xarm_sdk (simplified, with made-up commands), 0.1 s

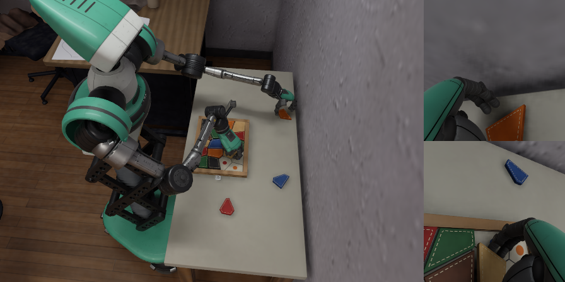R 421 33 33, -13 9 -99, 82 -54 -16, 50, tips 15 14 125, 24 80 125, 6 79 126, -10 42 57, -22 42 52. L 660 289 32, 1 -1 -100, -87 -49 0, 61, tips 15 -10 124, 24 -86 126, 7 -85 125, -10 -40 65, -21 -39 59. Base. Camera 422 -808 1196, -6 60 -79, 100 9 0
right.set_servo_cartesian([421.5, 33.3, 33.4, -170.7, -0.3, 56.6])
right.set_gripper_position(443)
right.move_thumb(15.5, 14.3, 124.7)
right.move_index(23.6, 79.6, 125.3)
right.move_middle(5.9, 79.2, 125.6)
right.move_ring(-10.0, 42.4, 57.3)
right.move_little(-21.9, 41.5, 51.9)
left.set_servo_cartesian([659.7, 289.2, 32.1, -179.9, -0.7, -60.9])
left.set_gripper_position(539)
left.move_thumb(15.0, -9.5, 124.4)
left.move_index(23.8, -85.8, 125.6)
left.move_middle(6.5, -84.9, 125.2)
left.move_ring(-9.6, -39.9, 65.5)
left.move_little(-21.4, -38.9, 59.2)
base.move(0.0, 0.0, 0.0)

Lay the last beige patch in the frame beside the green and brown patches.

right.set_servo_cartesian([419.9, 34.7, 31.3, -170.7, -0.3, 56.9])
right.set_gripper_position(315)
right.move_thumb(15.2, 21.5, 123.4)
right.move_index(23.0, 76.4, 125.1)
right.move_middle(5.7, 75.1, 125.0)
right.move_ring(-10.2, 41.8, 57.6)
right.move_little(-21.2, 40.8, 52.6)
left.set_servo_cartesian([659.5, 289.1, 32.3, -179.9, -0.7, -60.9])
left.set_gripper_position(507)
left.move_thumb(15.0, -13.9, 124.4)
left.move_index(23.8, -84.2, 125.6)
left.move_middle(6.6, -81.8, 125.2)
left.move_ring(-10.2, -40.4, 64.6)
left.move_little(-21.2, -38.8, 58.8)
base.move(0.0, 0.1, 0.0)
